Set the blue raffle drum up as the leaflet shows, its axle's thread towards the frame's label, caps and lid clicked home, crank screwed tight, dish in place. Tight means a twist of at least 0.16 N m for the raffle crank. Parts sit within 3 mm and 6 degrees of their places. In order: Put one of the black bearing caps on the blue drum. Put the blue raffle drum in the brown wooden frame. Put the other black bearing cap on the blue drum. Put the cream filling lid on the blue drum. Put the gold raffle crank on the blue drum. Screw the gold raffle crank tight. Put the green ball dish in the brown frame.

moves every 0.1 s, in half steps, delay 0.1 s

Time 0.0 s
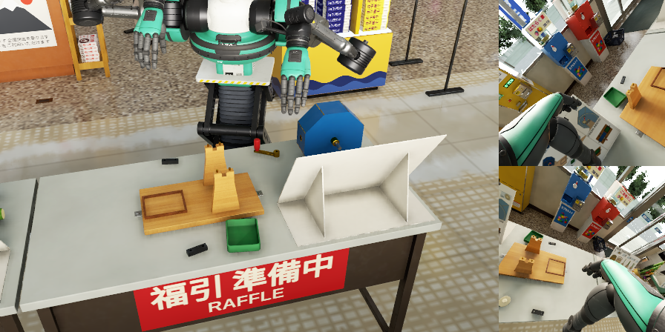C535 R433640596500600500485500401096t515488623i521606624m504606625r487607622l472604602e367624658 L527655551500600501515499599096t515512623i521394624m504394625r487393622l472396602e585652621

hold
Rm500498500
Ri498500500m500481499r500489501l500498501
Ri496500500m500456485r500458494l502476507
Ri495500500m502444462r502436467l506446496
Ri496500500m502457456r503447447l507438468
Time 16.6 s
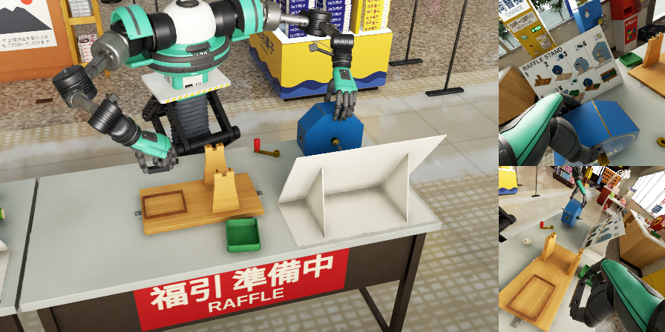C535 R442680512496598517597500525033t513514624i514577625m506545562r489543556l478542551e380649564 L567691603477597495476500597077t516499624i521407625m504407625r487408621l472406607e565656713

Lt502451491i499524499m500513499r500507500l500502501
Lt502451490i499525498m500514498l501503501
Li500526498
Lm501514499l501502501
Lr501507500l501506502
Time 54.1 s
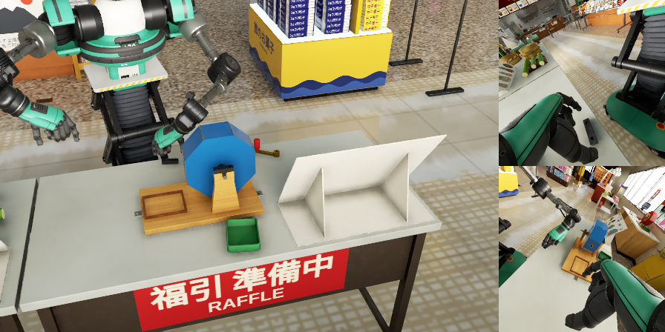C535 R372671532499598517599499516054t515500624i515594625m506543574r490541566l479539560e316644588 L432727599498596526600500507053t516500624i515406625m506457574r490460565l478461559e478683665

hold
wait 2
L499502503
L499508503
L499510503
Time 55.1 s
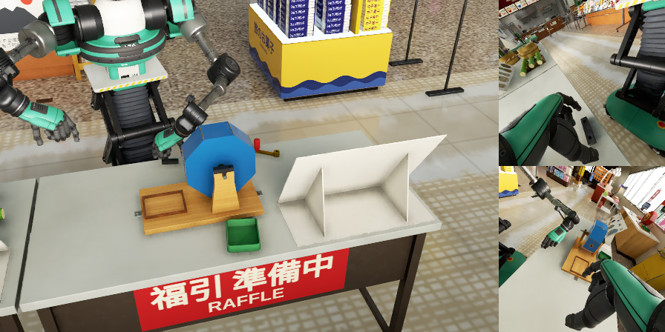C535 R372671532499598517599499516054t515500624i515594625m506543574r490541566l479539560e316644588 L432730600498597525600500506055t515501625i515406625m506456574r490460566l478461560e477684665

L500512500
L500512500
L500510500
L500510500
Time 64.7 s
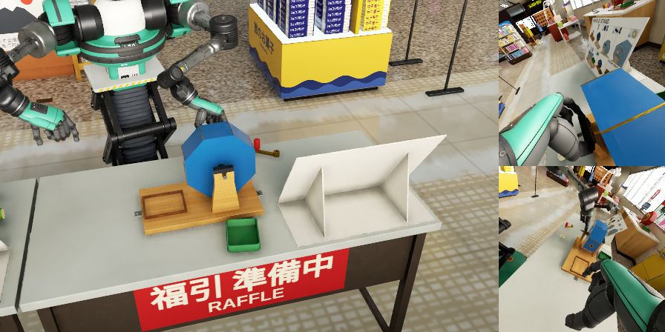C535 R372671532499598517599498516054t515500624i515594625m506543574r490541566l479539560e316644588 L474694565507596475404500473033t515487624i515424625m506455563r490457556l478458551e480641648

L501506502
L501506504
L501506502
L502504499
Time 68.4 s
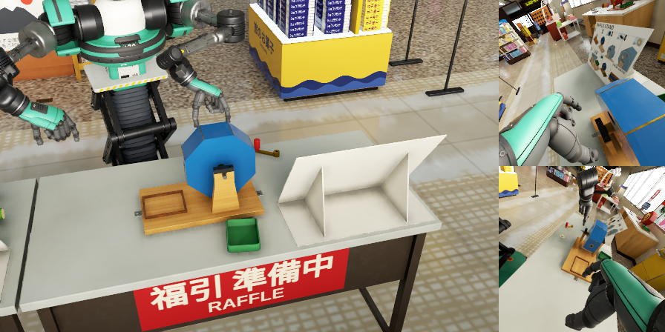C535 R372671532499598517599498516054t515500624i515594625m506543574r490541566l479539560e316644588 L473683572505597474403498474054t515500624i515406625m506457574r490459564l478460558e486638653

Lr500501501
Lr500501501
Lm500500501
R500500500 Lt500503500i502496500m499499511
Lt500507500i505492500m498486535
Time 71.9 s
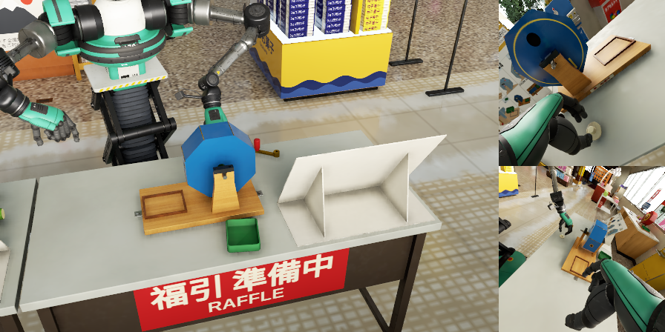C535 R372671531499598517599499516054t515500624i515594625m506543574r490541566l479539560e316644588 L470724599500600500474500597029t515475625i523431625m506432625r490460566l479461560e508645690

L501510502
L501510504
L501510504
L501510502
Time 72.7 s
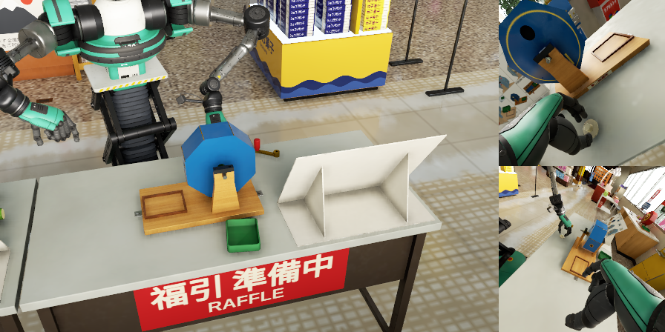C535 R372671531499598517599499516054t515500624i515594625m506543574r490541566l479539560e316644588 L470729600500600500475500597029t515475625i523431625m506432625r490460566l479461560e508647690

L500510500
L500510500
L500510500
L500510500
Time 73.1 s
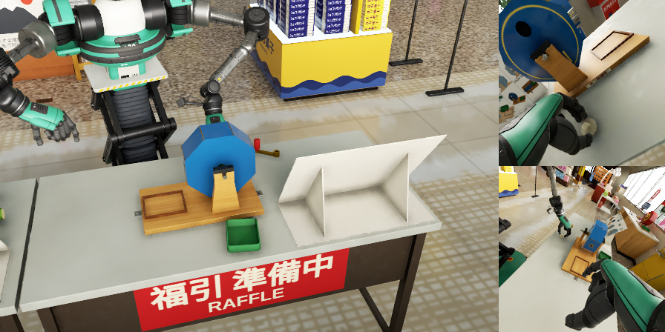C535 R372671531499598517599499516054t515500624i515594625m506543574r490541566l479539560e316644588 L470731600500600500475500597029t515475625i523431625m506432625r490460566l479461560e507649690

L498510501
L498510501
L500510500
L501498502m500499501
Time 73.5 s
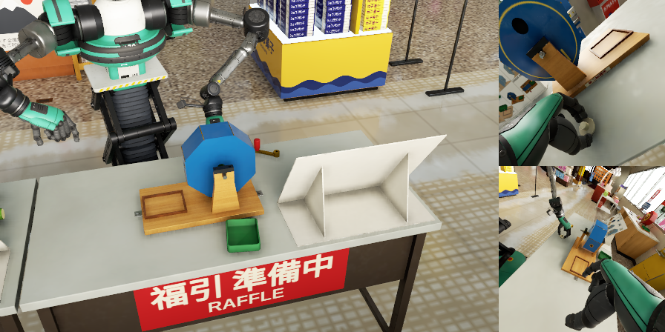C535 R372671532499598517599498516054t515500624i515594625m506543574r490541566l479539560e316644588 L470733600500600499475501597029t515476625i523431625m506432624r490460566l479461560e507650689

Lt500499499
hold
hold
hold
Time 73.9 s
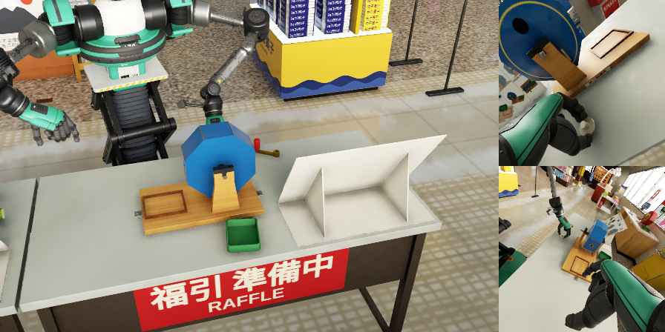C535 R372671531499598517599499516054t515500624i515594625m506543574r490541566l479539560e316644588 L471733600500600500475500597029t515475624i523431625m506431625r490460566l479461560e507650690

hold
L500496500t500496500i500504500m500505500
L499494498
Lm500505500
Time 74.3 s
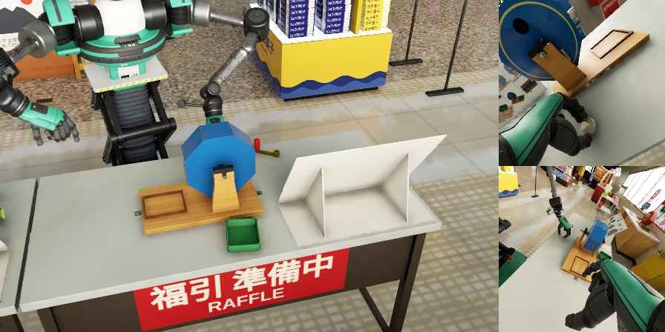C535 R372671531499598517599499516054t515500624i515594625m506543574r490541566l479539560e316644588 L471732600500600500475500597025t515473624i523433625m506433625r490460566l479461560e507649690

Lt500497500i500504500m500505500
Lt500497500i500504500m500505500
Lt500497500m500505500
Lt500497500i500504500m500505500
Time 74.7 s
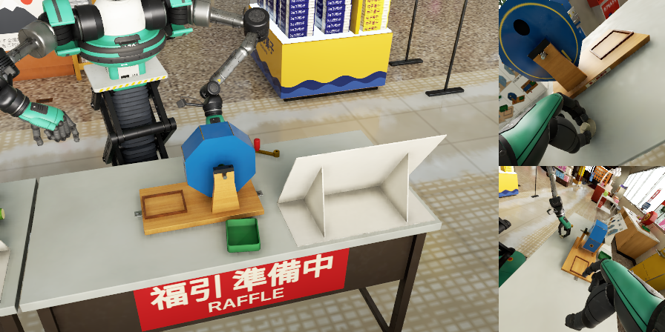C535 R372671531499598517599499516054t515500624i515594625m506543574r490541566l479539560e316644588 L470732599500600500475500597016t515469624i523438625m506440625r490460566l479461560e507649690

Lt500497500i500504500m500505500
Lt500497500i500504500m500505499
Lt500501500i500504500m500501499
Li500504500
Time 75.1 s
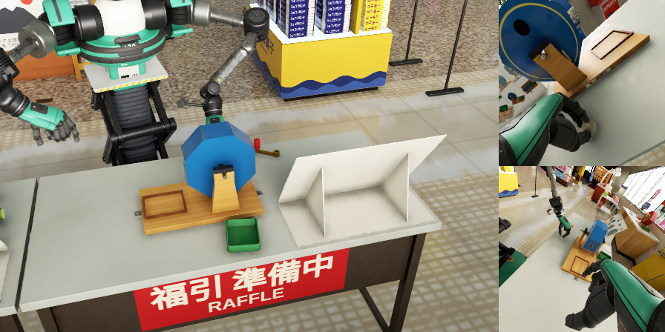C535 R372671531499598517599499516054t515500624i515594625m506543574r490541566l479539560e316644588 L470732599500600500475500597010t515468624i524442625m506444626r490460566l479461560e507649690

Li500505500
Lt500491498i500502499m500504499r500500499l500500499
Lt501484496i499503498m500507498r500500497l500500497
Lt501488497i499501498m500504498l501500497
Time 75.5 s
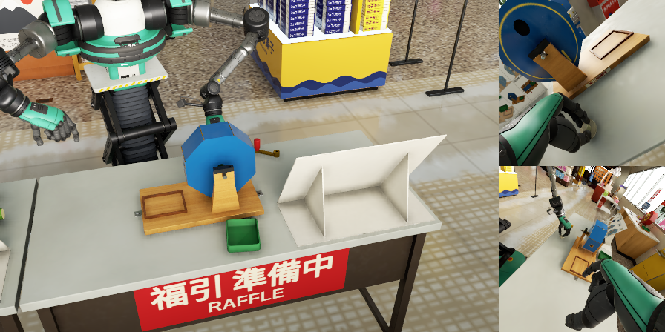C535 R372671531499598517599499516054t515500624i515594625m506543574r490541566l479539560e316644588 L470732599500600500475500597009t515468624i524445625m506444625r490460566l478461559e507649690

Lt501489497i499504499m500505498r500500497
Lt501488496i499506498m499507497r500500497l501499498
Ll501500498
L500494500500498500500t501487496r500500497l500500498
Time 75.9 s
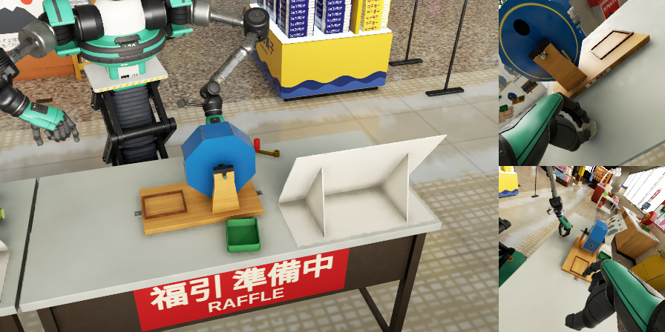C535 R372671531499598517599499516054t515500624i515594625m506543574r490541566l479539560e316644588 L470732599500600500475500597007t516466624i524444625m506444625r490460562l479460556e507649690

L500462500492496501500r500500497l500500498
L499430498482494502500l500500498
L499422496461486504500r500499497l500499498
L494430494446480507500t501486495i498506497m500508496l500499498
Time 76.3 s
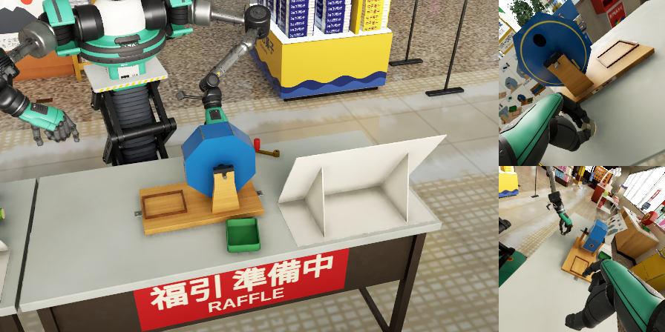C535 R372671531499598517599498516054t515500624i515594625m506543574r490541566l479539560e316644588 L470722599499600490472509596007t516466624i524444625m506444625r490460559l479460553e508648693

L493438492437478508500t501484494i498507497m500509495
L493440490435478506500t502482494i498508497m500510495r499499499l500499499e498528532
L492444488433478507500r499499499l500499499e495532516
L492442488433478507500t501482494e492538501
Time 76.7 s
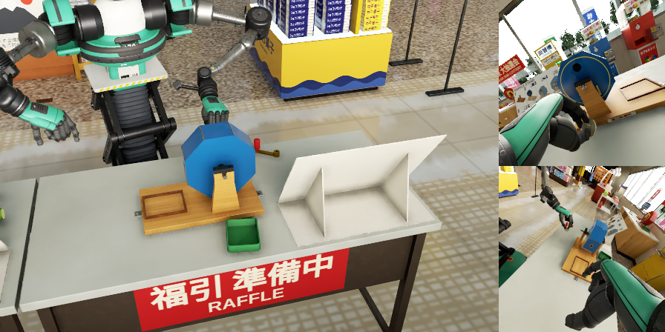C535 R372671532499598517599498516054t515500624i515594625m506543574r490541566l479539560e316644588 L469709595500586449457546577007t516466624i524444625m507445625r490459557l478459552e509652703

L492444488433478507500r500499499e487546485
L491444486431478508500e484550469
L489444485431478508500e477554455
L490448482433476507500e471556444
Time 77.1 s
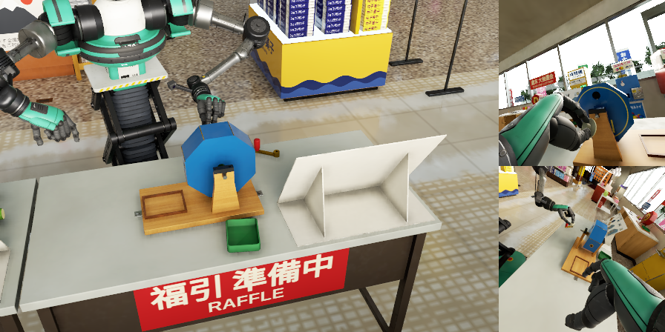C535 R372671532499598517599499516054t515500624i515594625m506543574r490541566l479539560e316644588 L468696591508553416444572541006t516466624i524444625m507444625r490458556l478458551e507661701

L496456474433476507500e461558433
L502468466435478506500e453558427
L507482456449482504500e454548431
L511492450465488503500e460532441
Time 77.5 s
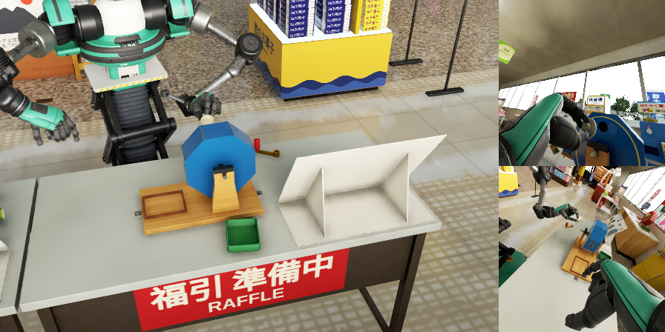C535 R372671532499598517599499516054t515500624i515594625m506543574r490541566l479539560e316644588 L468686585521511403438578496006t516466624i524443625m507444625r490458556l478458551e500672688

L511498456482494502500
L509498470
L506500486498498501500
hold
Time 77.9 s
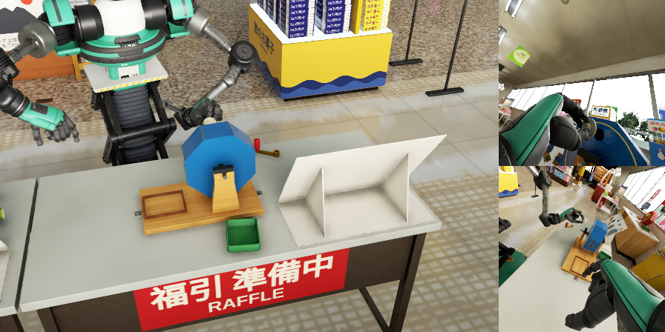C535 R372671531499598517599499516054t515500624i515594625m506543574r490541566l479539560e316644588 L470685577525500403438577484006t516466624i524443625m507444625r490458556l478458551e494676680

L500500500
hold
L501500497
L505504484t500483494m499511494
L510508467
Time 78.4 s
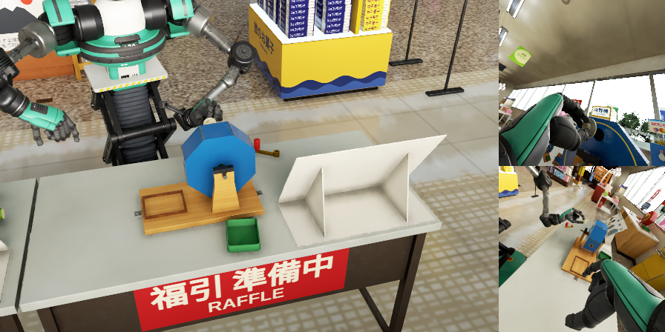C535 R372671531499598517599499516054t515500624i515594625m506543574r490541566l479539560e316644588 L471685576525500403438576484006t516466624i524443625m507444625r490458556l478458551e493677679

L510508461
L510506465
L507502475
L506498481
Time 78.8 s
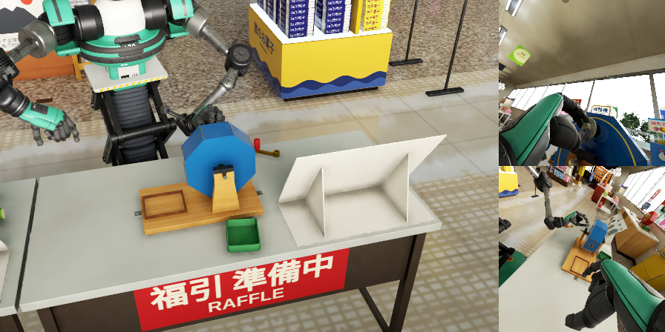C535 R372671531499598517599499516054t515500624i515594625m506543574r490541566l479539560e316644588 L473687569525500403438576484007t516466624i524444625m507444625r490458556l478458551e490677675

L504498486
L503500489e499492490
L503500491
L503498491
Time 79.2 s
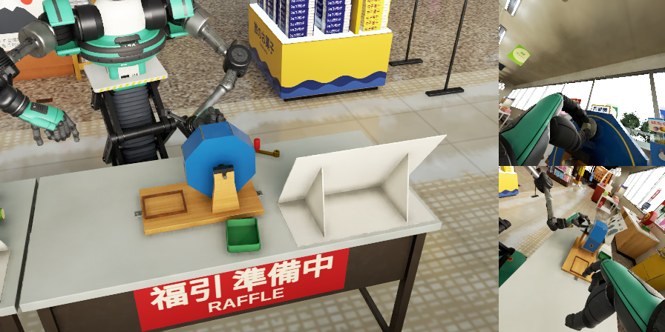C535 R372671531499598517599499516054t515500624i515594625m506543574r490541566l479539560e316644588 L474687566525500403438576484007t516466624i524444625m507444625r490458556l478458551e489677673

L501500491
L502498493
L501498496
hold
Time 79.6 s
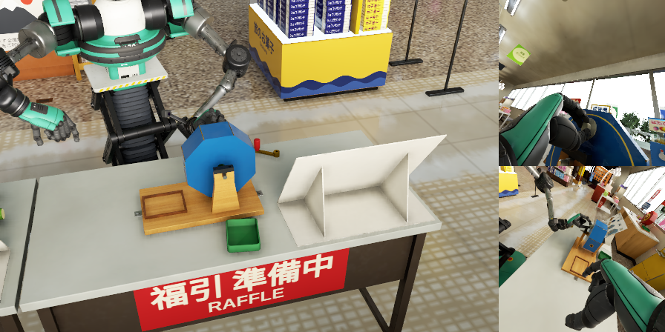C535 R372671531499598517599499516054t515500624i515594625m506543574r490541566l479539560e316644588 L474687564525500403438576484007t516466624i524444625m507444625r490458556l478458551e489677672

L500500500
hold
hold
L501500496
L502500493
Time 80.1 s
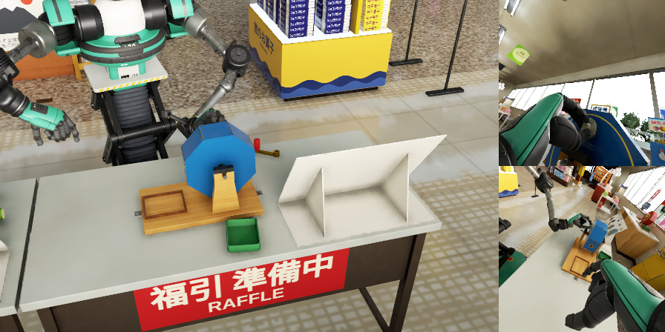C535 R372671531499598517599499516054t515500624i515594625m506543574r490541566l479539560e316644588 L474687564525500403438576484007t516466624i524444625m507444625r490458556l478458551e489677671

L501498491
L502500493i498508497m498512493
L503500491
hold
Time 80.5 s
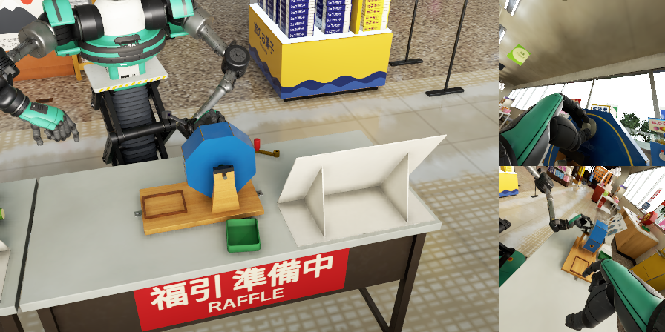C535 R372671532499598517599499516054t515500624i515594625m506543574r490541566l479539560e316644588 L475687562525500403438576483006t516466624i524444625m506445625r490458556l478458551e488677671

L501500491
hold
L503500489
hold
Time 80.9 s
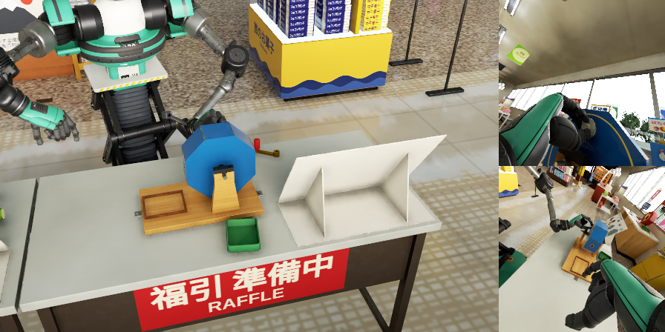C535 R372671532499598517599498516054t515500624i515594625m506543574r490541566l479539560e316644588 L475687562525500403438576483006t516466624i523444625m505445624r490458556l478458551e488677670

L503500489
L503502489
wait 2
L499500498t499491498i499504499m500505498
L500500500t500501500i500501500m500501500
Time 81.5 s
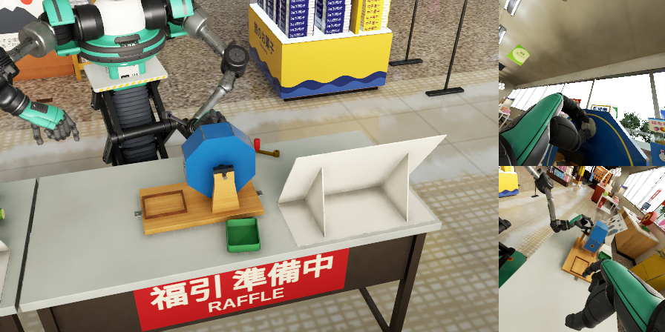C535 R372671532499599517599498516054t515500624i515594625m506543574r490541566l479539560e316644588 L475687562525499403438576483006t516466624i523444625m505445624r490458556l478458551e487677670

L500498500i500499500m500499500
Lt500502500i500498500m500498500
L498498501t500501500i500498500m500497500
L498498507t500502500i500497500m500497500
L492494534t500506500i500493500m500490500r500500503l501502502
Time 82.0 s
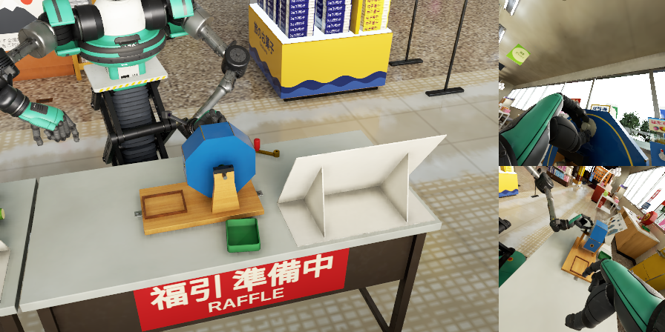C535 R372671531499598517599499516054t515500624i515594625m506543574r490541566l479539560e316644588 L475686562525500403438576484011t516468624i524441625m505443624r490458556l478458551e488677670

L484490562t499507500i500493500r500501504l501503503
L481488571t499504500m501493501r500503504l500502505
L485488564t499500500r500501505e524492534
L491492539l500500502
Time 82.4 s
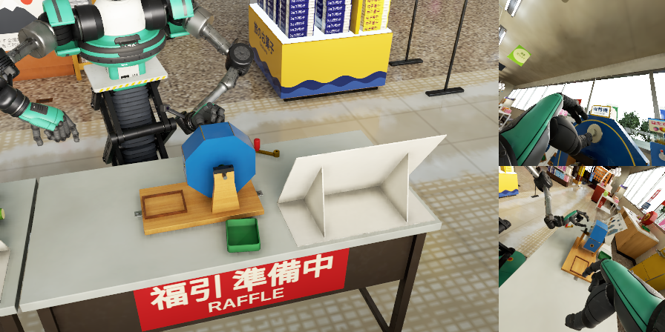C535 R372671531499598517599498516054t515500624i515594625m506543574r490541566l479539560e316644588 L472685572525500403437576484025t515475624i524434625m505434625r490459560l479461554e492677677

Lr500500504l501500502
Lr500500502
Lr500500502l500500502
Li500499500r500500502
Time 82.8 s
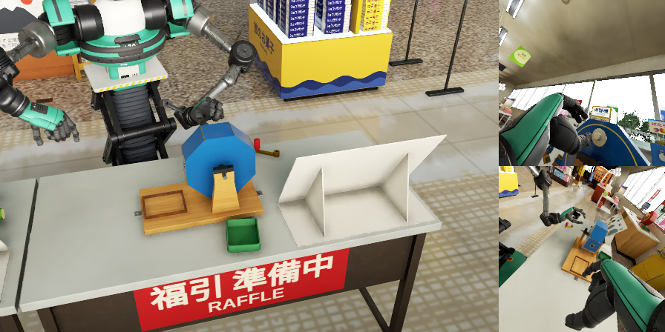C535 R372671531499598517599498516054t515500624i515594625m506543574r490541566l479539560e316644588 L471684577525500403438576484024t515473624i524434625m506433625r490460564l479461557e494676679

Lt500504501i500494502m500498501l500500501
Lt500516502i500481503m500488502r500502514l501502505
Lt500529501i498471501m499474502r498490539l501500526
Lt500534498i497471498m498469500r496459554l498477547
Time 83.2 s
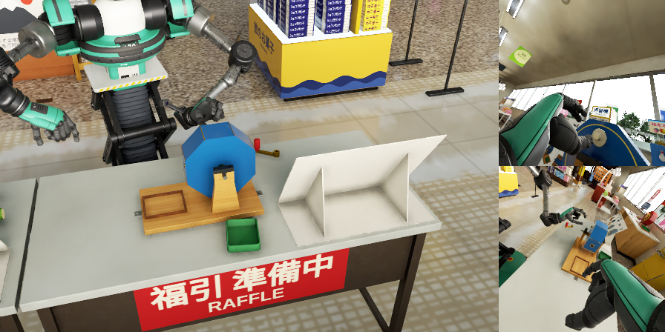C535 R372671531499598517599499516054t515500624i515594625m506543574r490541566l479539560e316644588 L471684577525500403438576484042t515482626i524422628m506427627r490462573l479462561e494676679

Lt500525497i498478496m498477499r496434542l491442542
Lm498483498r499448519l492436519
Lm499491498r501469501
Lr501489498l501487495
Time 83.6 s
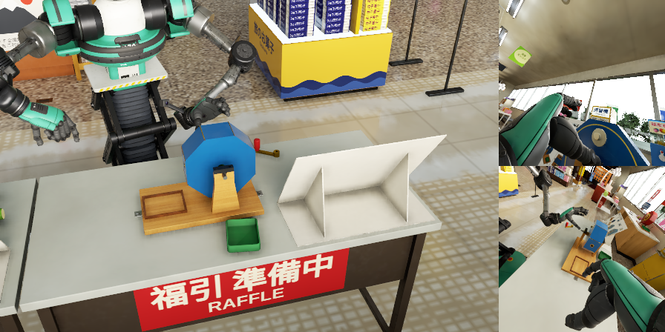C535 R372671531499598517599499516054t515500624i515594625m506543574r490541566l479539560e316644588 L471684577525500403438576484096t515511623i522395624m504397626r487402623l471406607e494676679

R504498499499500498500 L501500504506502500500t500494501i499503501m500501499r500499499l501504502
R527492493494502489500 L515500520528506495500t500488501i499508501m500508500r500508499l501509504
R555484488489502478500 L529498539551510488500t500485501i500512501m500512500r500510499l500508504
R579476485484504469500 L539496548562514484500t500487500i500512500m500512500r500511499l500510503
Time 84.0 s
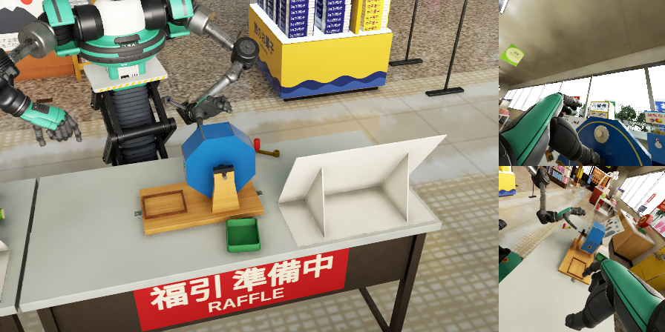C535 R376670530504599515599494516054t515500624i515594625m506543574r490541566l479539560e317645588 L473685579523512403439579495088t515503624i521401626m504399625r487401622l472406607e496674683

R589472482479506463500 L539498550563518482500t500488500i500510500m500512500r500512500l500511501
R590466479479508461500 L536500547563522480500t500494500i500511500m500512500r500513500l500504500
R587460478481510460500 L533500544562524478500t500493500i500511500m500512500r500506500
R586452481482512457500 L532502540558528477500t500496500i500499500m500499500r500502500
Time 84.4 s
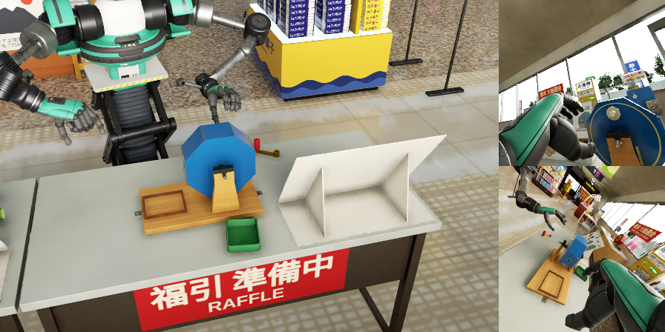C535 R395664526529596501595471514054t515500624i515594625m506543574r490541566l479539560e319647588 L480686589515552416452578540061t515491624i521415626m504414625r487416621l473416609e508658704

R584446481484512457500 L534504540556532478500t500493500i500499500m500498500r500502500l500501500
R580442482484514457500 L531504536550534478500t500498500i500502500m500503500r500503500l500503500
R578436481485518454500 L526504529542534480500t500498500m500505500r500503500
R569430480487520454500 L520506523532530483500t500501500i500501500m500501500
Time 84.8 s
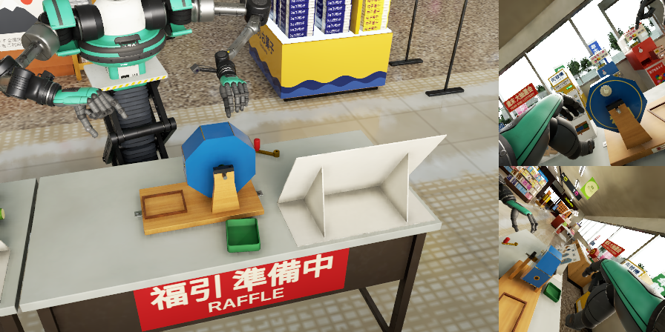C535 R413652521555582487583446510054t515500624i515594625m506543574r490541566l479539560e323651587 L487688598509578438477562575053t515485624i521417626m504417625r487418621l473417609e509646721

R565424479489522453500 L518504517527526485500i500500499m501500500
R556420478493526452500 L516504516522522489500i500501500m500502500
R550418478495528451500 L513504515518522490500m500503500
R538420473499532450500 L511506513516520491500
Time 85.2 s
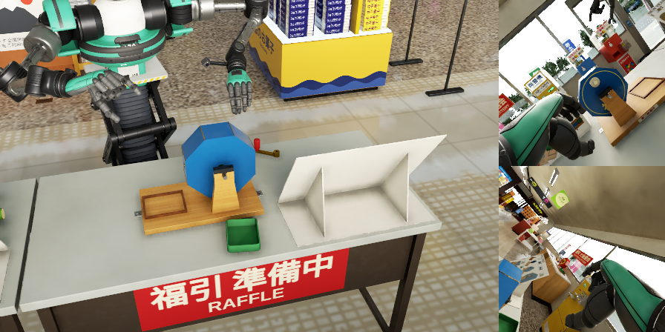C535 R427635516575560472563422502054t515500624i515594625m506543574r490541566l479539560e327655587 L490689602507587452497549587052t515486624i521419625m504419625r487419621l473417609e507642727

R527422472501536451500 L509504510516520491500
R513430468504538453500 L511506509516520491500
R504438467507540456500 L509506510514520491500
R496450470509538461500 L507506510512520492500
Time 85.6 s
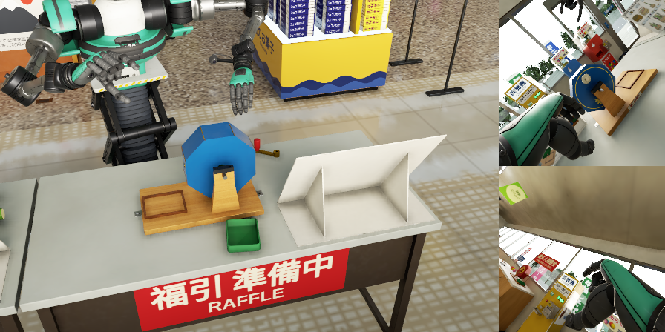C535 R432619509581534453533406489054t515500624i515594625m506543574r490541566l479539560e331659588 L492691605506592460513539591051t515486624i521420626m504420625r487419621l473417609e507641728

R488456475510536465500e467436490 L507506510512520492500
R477468476514538466500e468430491 L510506511514524491500
R470484472521540468500e484450495 L513508513516528491500
R474508473533534472500e497472497 L514510512517534488500
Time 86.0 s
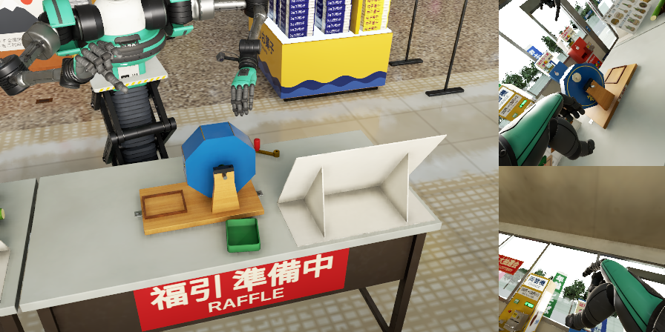C535 R428610503573519435503403475054t515500624i515594625m506543574r490541566l479539560e327650586 L494692607506595468530529591051t515486624i521420626m504420625r487419621l473417609e508640727

R482532476545526477500e501482497 L514512512519542488500
R494554487552516485500e501484497 L517516513519550488500e507490464
R503572497556510492500e500486500 L518518515521558487500
R512580511558504498500e500486500 L519520515519564488500
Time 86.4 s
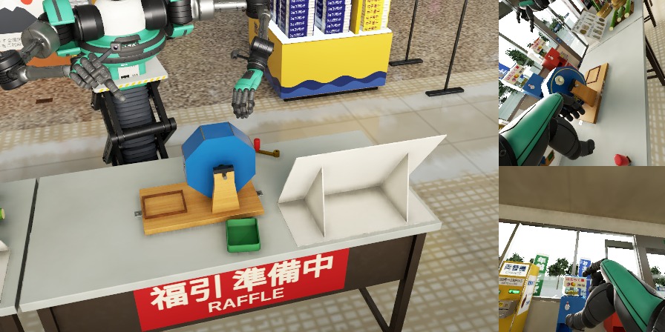C535 R425619499566532431484417446054t515500624i515594625m506543574r490541566l479539560e326645586 L498696610506598479559513580051t515486624i521420626m504420625r487419621l473417609e509639722

R519584525558498504500e498486501 L517524513520566489500
R522586537556492509500e497486499 L519526513516566491500
R526580546552488511500e499486498 L518524511517568493500
R526578555550486513500e502488499 L518526509515568495500
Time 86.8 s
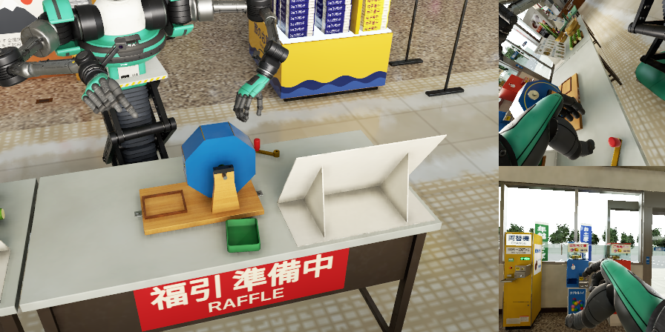C535 R429638505566558451487445418054t515500624i515594625m506543574r490541566l479539560e326643586 L501700614505599489590500545051t515486624i521420626m504420625r487419621l473417609e510638709

R527570563547482514500e502488499 L514526506513568496500
R525566572545476515500 L514530506512568498500
R523560577543474516500 L514532506511568501500
R521546577537474516500 L514534504509562501500
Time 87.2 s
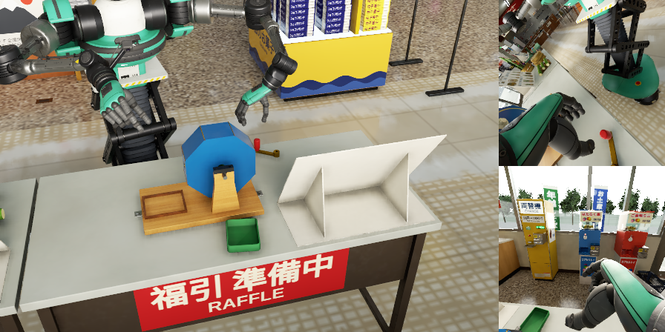C535 R435653520564575482504474404054t515500624i515594625m506543574r490541566l479539560e326641586 L504706615502600495600498497051t515486624i521420626m504420625r487419621l473417609e509640693

R518540574532474513500 L512540505508552499500
R514532563526478510500 L509542503506536500500
R510522549521482508500 L504540501
R506514532513488506500 L500526500501504497500
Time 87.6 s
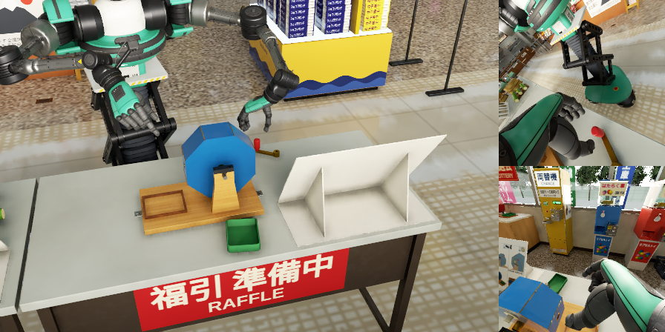C535 R438662535558581509521495402054t515500624i515594625m506543574r490541566l479539560e327641586 L507714616499600499594500465051t515486624i521420626m504420625r487419621l473417609e505644680

L501512502
R501500502503498501500
L500500500500500500500
hold
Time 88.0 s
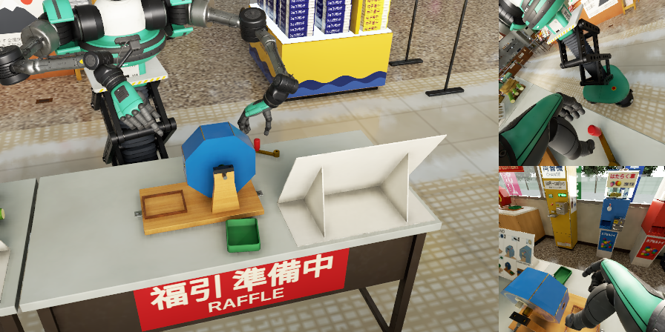C535 R439663538555582515525500403054t515500624i515594625m506543574r490541566l479539560e327641585 L507717616501600500593499464051t515486624i521420626m504420625r487419621l473417609e504646679

Li500501500l500501500
L500514500t500495500i500505500m500505500r500505500l500506500
L497534499500498500500
L497548499i500506500m500505500r500505500l500506500
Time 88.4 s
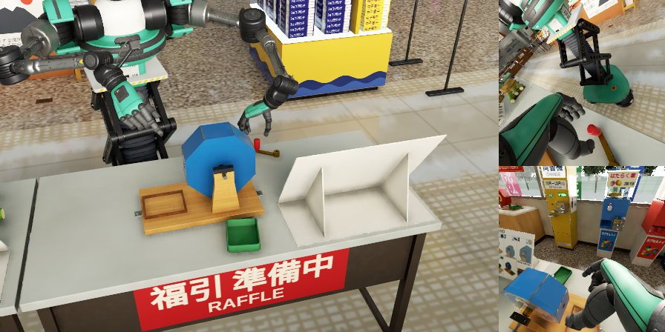C535 R438663538555582515525500403054t515500624i515594625m506543574r490541566l479539560e328641585 L507719616500600500593500464046t515484624i521423626m504422625r487421621l472421609e504646678

L499548498t500496500i500506500m500505500r500505500l500506500e491518484
L500542500t500496500i500506500m500505500r500505500l500505500e491514486
L500532500t500496500i500506500m500505500r500505500l500505500
L499520503t500496500i500506500m500505500r500505500l500505500
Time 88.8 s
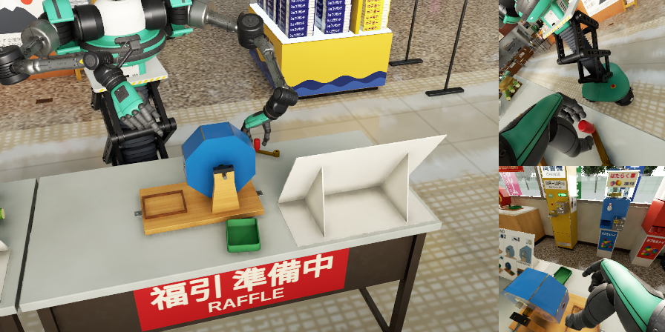C535 R439663537555582515525500403054t515500624i515594625m506543574r490541566l479539560e328641585 L506728616500600500594500465035t515479625i521430626m504429625r487428621l472428609e502650675

L500508500t500496500i500506500m500505500r500505500l500505500
Lt500495500i500506500m500505500r500505500l500505500
L500500500t500495500i500506500m500505500r500505500l500505500
Lt500495500i500506500m500505500r500505500l500505500
